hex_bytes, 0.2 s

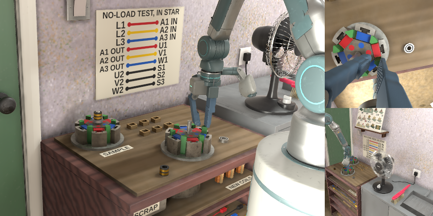R 170 500 1280, 0 100 1, 98 0 22, 19. Camera 604, 2 34 94, 100 -6 0

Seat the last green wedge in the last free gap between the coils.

803808879800800800C99
